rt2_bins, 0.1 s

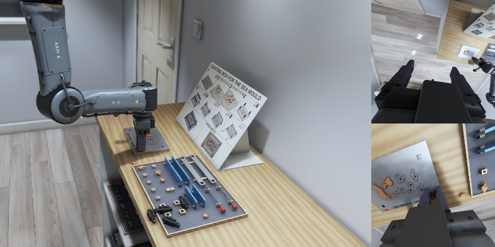R 325 -115 30, 0 0 -100, -18 -98 0, 18. L 440 374 555, 0 0 -100, 0 -100 0, 94. Base. Camera -6 -1152 665, 39 81 -44, 91 -40 8

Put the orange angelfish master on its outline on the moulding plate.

0 128 129 133 128 128 126 212 128 128 128 128 128 128 0 128 128 128
